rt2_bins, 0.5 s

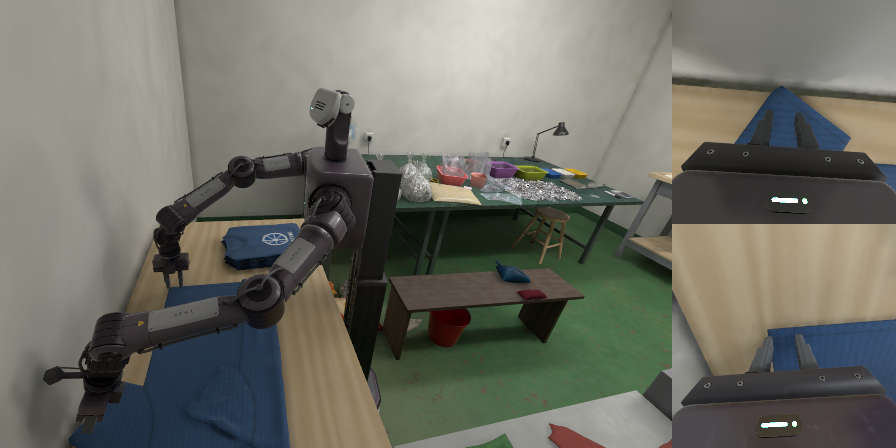R 598 -6 29, 0 0 -100, -99 -16 0, 31. L 618 513 49, 34 5 -94, 16 -99 0, 31. Base. Camera 185 1038 852, -13 -88 -46, -99 10 9

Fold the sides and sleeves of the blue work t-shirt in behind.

0 129 128 119 128 128 128 182 148 131 107 128 122 128 184 128 128 128
